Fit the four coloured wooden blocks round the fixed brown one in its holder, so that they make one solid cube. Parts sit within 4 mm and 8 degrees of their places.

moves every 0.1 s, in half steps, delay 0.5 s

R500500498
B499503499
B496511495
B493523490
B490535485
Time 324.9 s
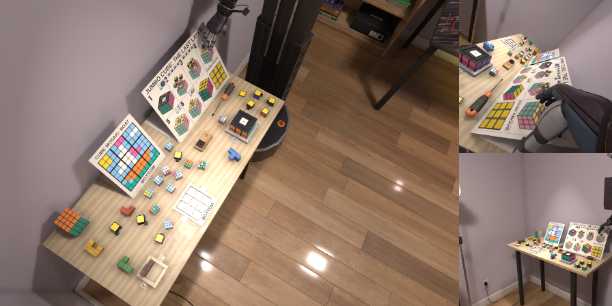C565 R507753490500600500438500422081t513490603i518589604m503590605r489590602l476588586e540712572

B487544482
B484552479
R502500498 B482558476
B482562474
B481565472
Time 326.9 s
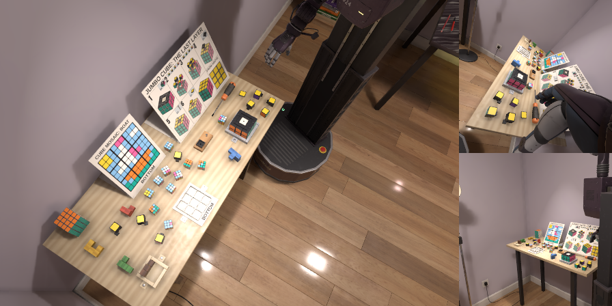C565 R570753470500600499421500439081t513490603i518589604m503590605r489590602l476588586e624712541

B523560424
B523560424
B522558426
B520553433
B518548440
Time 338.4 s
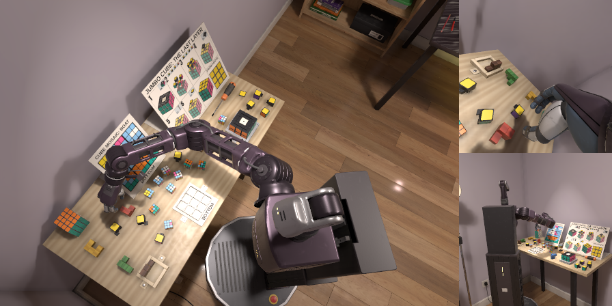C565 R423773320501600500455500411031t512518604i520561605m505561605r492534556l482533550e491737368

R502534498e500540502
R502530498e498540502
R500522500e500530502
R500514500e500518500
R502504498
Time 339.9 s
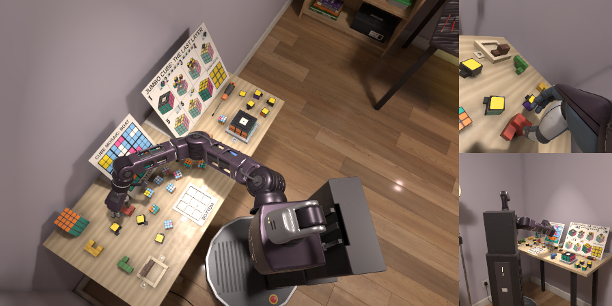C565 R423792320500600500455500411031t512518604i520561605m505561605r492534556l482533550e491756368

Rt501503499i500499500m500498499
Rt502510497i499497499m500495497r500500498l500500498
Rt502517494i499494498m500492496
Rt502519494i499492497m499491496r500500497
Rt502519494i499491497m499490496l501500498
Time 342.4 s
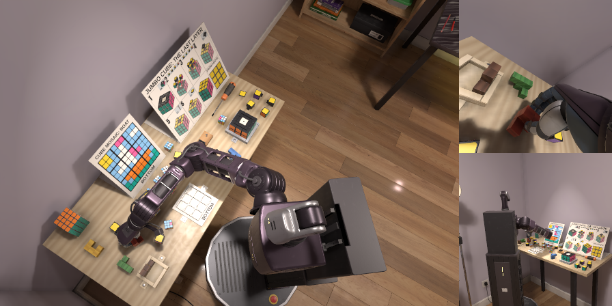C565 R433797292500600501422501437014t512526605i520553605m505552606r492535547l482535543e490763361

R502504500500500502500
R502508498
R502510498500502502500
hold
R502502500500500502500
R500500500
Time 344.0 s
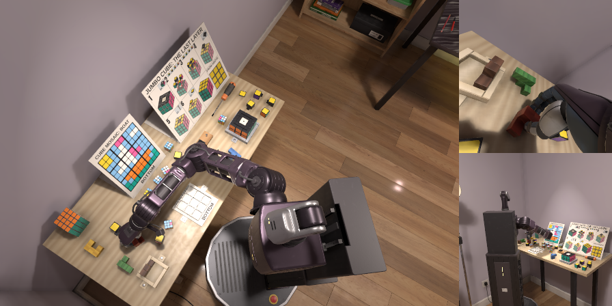C565 R433800293498600501422499438018t512524605i520554606m505554606r492535547l482535543e491764361

R502488498l500500502
R502472498t501497500i500503500m500503500r500500502l500500501
R502460498500492500500t501489500i500511500m500511500r500500502l501499503
R502458498500480500500i500511500m500511500
R500462498500462500500
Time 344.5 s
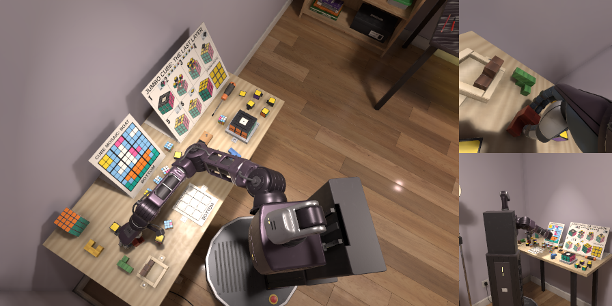C565 R433800293498600501422499438028t512519605i520560606m505560605r492534553l482533547e491764361

R500472500500446498500
R500478500500434498500
R502486498500430498500
R502488496500426500500
R502492496500426500500e470472479
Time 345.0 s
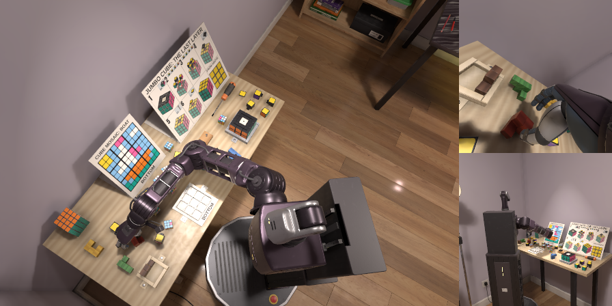C565 R434791292498600501431499427048t513509605i520570606m505570605r492534555l482533550e489760362

R502494498500426500500e465458477
R502496500500428500500e461452471
R502498498500428500500e461450463
R502500498500430500500e463452457
R502504498500442500500e467452459
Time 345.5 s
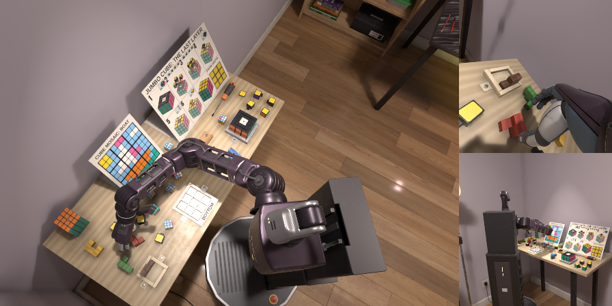C565 R434788292499600500487500401050t513508605i520571606m505571605r492534555l482533550e483753360

R502510498500452500500e471450461
R502516498502468500500e483468470
R502518498502484500500e490488480
R502514498500494500500e496500490
hold
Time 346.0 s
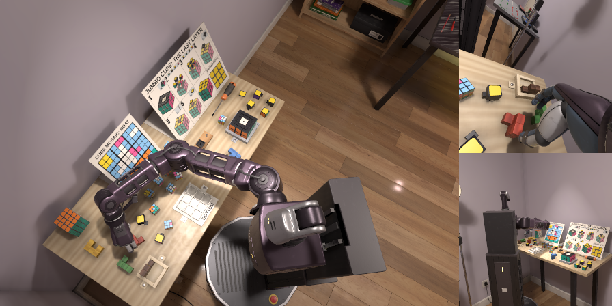C565 R434788292500600499546499411050t513508605i520571606m505571605r492534555l482533550e474740350

hold
hold
R502508498
R502520500502498500500e500502494
R502532500e500502492
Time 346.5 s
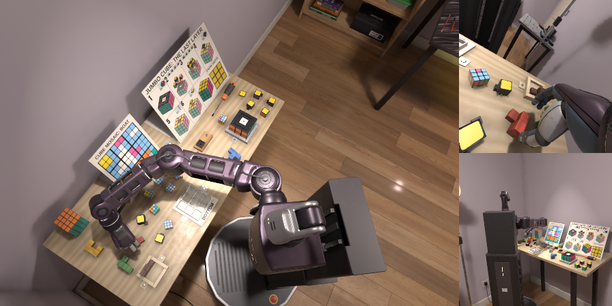C565 R433792292500600499559499419050t513508605i520571606m505571605r492534555l482533550e471736346

R502536498500498502500t500506500i500494500m500494500e496502490
R502532498t500512500i500488500m500488500e498504492
R502520500t500512500m500488500e500502496
Rt500503500i500499500m500499500
Rt500509498i499498499m500498499r500500499l500501499
Rt501516496i499494498m500495497r500500497l500500498
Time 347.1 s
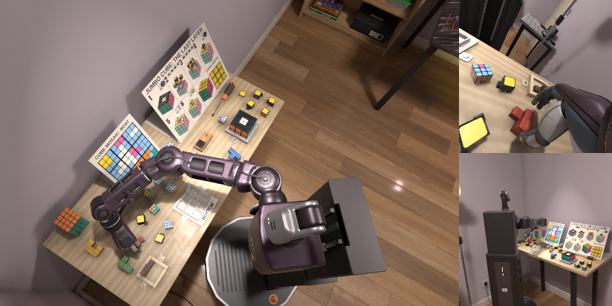C565 R434797293500600500560500420049t513509605i520570606m505570605r492534555l482533550e470737344

Rt501518496i499491498m500492497
R502500498t502518496i499490498m500490497l501500498
Rr500500498l501500498
R502498498r500500498
R502484498m499491498r500500498l500500498e496484502
R502468496e496470506
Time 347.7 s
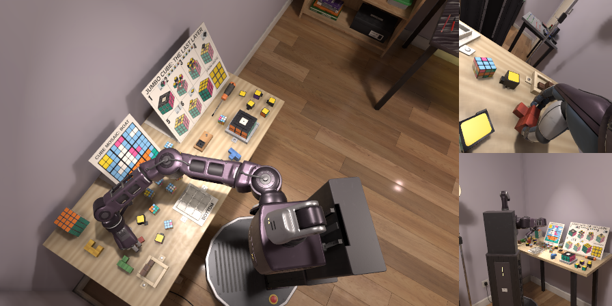C565 R434800293500600500560500420034t513517604i520564605m505564605r492534554l482533549e470737343

R504450492500508500500r500500498l500500498e496462514
R510442484500518500500
R521446470500534500500
R529456457500550500500t501518496r500501498l500501499
R535468447500564500500
R537478443500568500500
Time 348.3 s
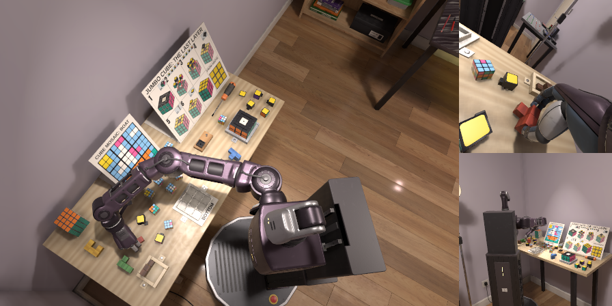C565 R434796292499600500560500420034t513517604i520563605m505563605r492534550l482533546e470732345

R537484441500570500500
R537486441498568500500
R535488445498562500500r499501499l500501499
R531494453498554498500
R529498459498548498500e493474472
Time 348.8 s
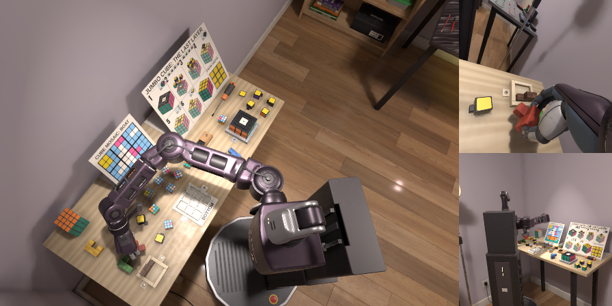C565 R440785283499600501523501403034t513517604i520563605m505563605r492534548l482534544e473723354

R525506463500544500500e490520484
R519512470500538500500
R510516480498524502500
R504516488498512502500
R502510494
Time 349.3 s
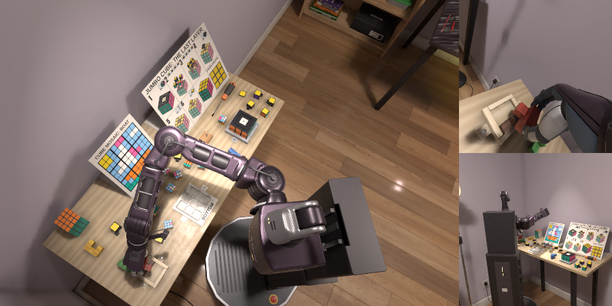C565 R448783269500600501470501405034t513517604i520563605m505563605r491535547l482535543e471709348

hold
Rt500518496r500501500
hold
R500500498500498500500
R500504498500496500500
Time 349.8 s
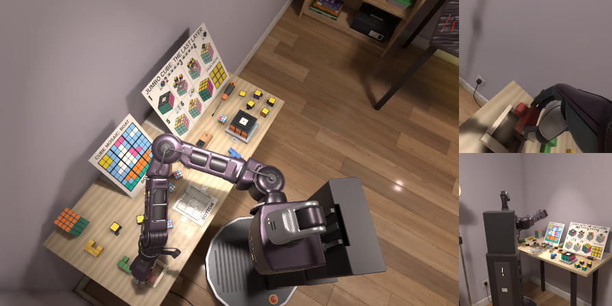C565 R451786264499600500449500414034t513517604i520563605m505563605r491535547l482535543e470716346

R500508498500494500500
R502510498
R502512498
R502512498
R502512498
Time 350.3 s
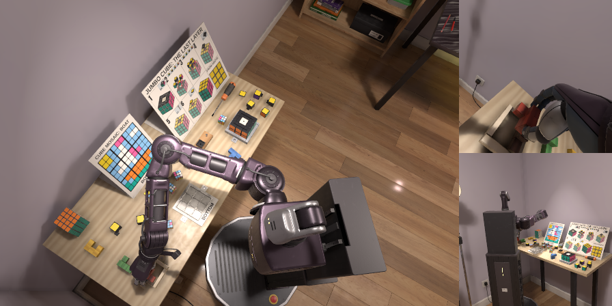C565 R451786264499600500450500414034t512517604i520563605m505563605r491536547l482535543e470716346

R502510498
R502510498
R502510498
R502512498
R502512498502500502500
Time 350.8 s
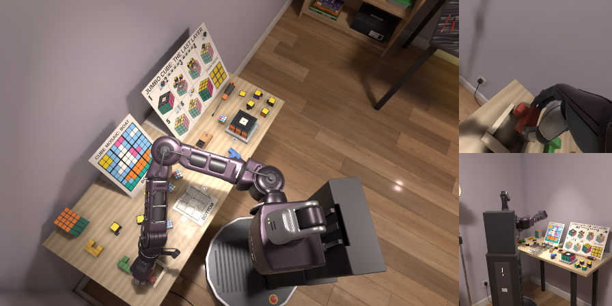C565 R451789264499600500451500413034t512517604i520563605m505563605r491536547l482535543e469719346

R502510500
R500510500
R500510502
R500510500
R500512500
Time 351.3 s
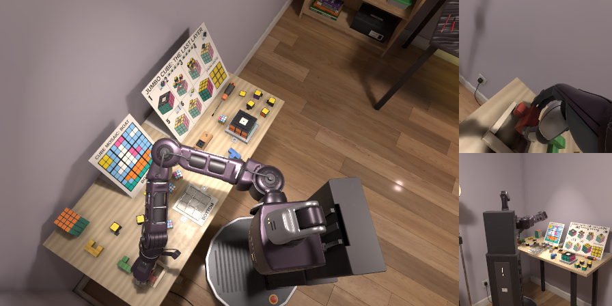C565 R451793264499600500451500413034t512517604i520563605m505563605r491536547l482535543e469721345

R500512498
R500510498
R500510498500500500500
R500510498
hold
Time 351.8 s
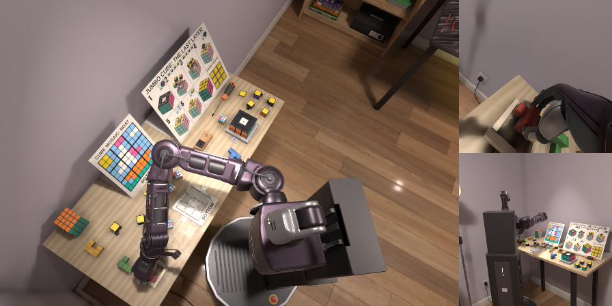C565 R451795264499600501451500413034t513517604i520563605m505563605r491536547l482535543e469723345

hold
hold
hold
hold
hold
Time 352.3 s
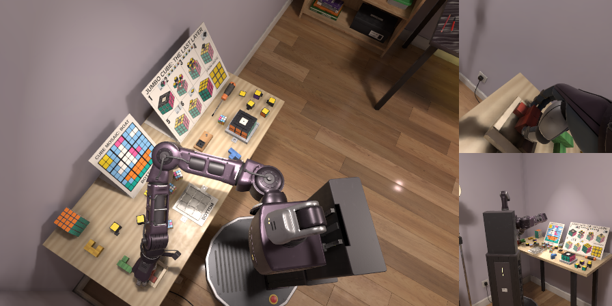C565 R451798264499600500451500413034t513517604i520563605m505563605r491536547l482535543e469725345

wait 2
Rt500511498i500494499m500495499
Rt500502500i500499500m500499500
Rt500498500i500502500m500502500
Rt500496500i500504500m500504500
Rt500494500i500506500m500506500r500499501l500500501
Rr500500503l501498502
Ri500502500m500502500r500499503l500498504
R502498498t500499500r500499506l500499503
R502492498l500500502
R502478498r500499504l500500501
R500466498500504500500t500491500i500509500m500509500r500500502l500500501
R494458500500516500500t500488500i500512500m500512500l500500501
